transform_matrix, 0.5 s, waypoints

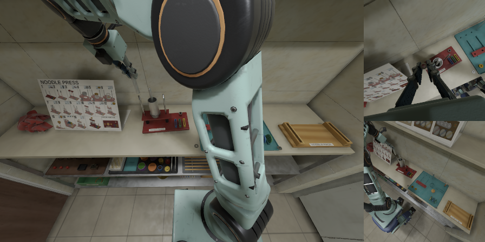R 492 365 353, 49 -9 -87, -17 -98 1, 16. Base. Camera -3 137 616, 65 1 -76, 2 -100 0
matrix: 0.855 -0.174 0.489 0.492 -0.148 -0.985 -0.092 0.365 0.497 0.006 -0.868 0.353; gripper: 0.016
base: 0.000 0.000 0.000

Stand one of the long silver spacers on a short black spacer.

matrix: 0.856 -0.173 0.487 0.491 -0.149 -0.985 -0.087 0.367 0.495 0.002 -0.869 0.343; gripper: 0.010
